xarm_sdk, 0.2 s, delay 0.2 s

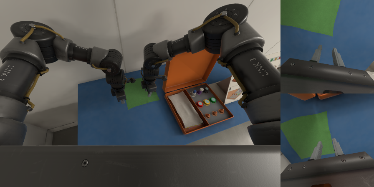R 494 -52 124, 0 0 -100, -95 -31 0, 34. L 444 112 123, 0 0 -100, -96 -30 0, 34. Base. Head 0 57. Camera 119 0 695, 54 0 -84, 0 -100 0
right.set_servo_cartesian([494.5, -52.0, 123.6, -180.0, 0.0, -72.2])
right.set_gripper_position(264)
left.set_servo_cartesian([443.8, 112.3, 123.5, 179.9, 0.0, -72.8])
left.set_gripper_position(263)
base.move(0.0, 0.0, 0.0)
head.move(-0.1, 57.3)

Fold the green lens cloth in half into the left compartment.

right.set_servo_cartesian([539.1, -38.5, 107.8, -180.1, 0.1, -68.8])
left.set_servo_cartesian([486.9, 123.0, 107.0, 179.9, 0.0, -72.3])
